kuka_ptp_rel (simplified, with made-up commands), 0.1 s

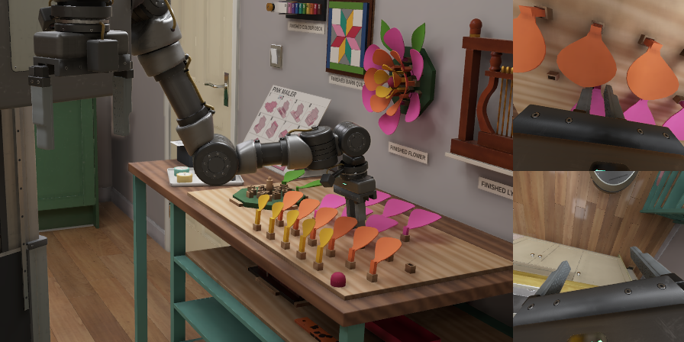R joints 124 36 -118 108 -75 24 159, 505 -278 1260, 0 0 -100, 0 100 0, 110. L joints 14 15 40 84 7 -97 13, 419 614 908, 8 11 -99, -88 47 -2, 21. Torso joints 927. Base. Camera 1203 -893 1432, -57 79 -23, 81 59 2

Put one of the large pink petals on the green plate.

R: PTP_REL {A1 -0.02, A2 -0.05, A3 -0.01, A4 -0.07, A5 0.00, A6 0.01, A7 -0.03}
L: PTP_REL {A1 0.06, A2 0.06, A3 -0.12, A4 -0.07, A5 -0.01, A6 -0.15, A7 0.02}
